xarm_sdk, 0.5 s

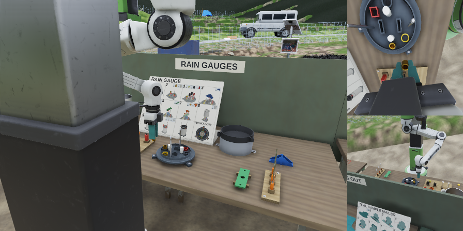R 562 185 99, 0 0 -100, -100 -7 0, 19. Base. Camera -340 -272 548, 88 35 -33, 36 -93 0
arm.set_servo_cartesian([561.6, 185.2, 99.2, 179.9, 0.1, -85.8])
arm.set_gripper_position(169)
base.move(0.0, 0.0, 0.0)

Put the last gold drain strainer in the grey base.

arm.set_servo_cartesian([585.4, 57.5, 108.2, 179.9, 0.0, -85.8])
arm.set_gripper_position(117)
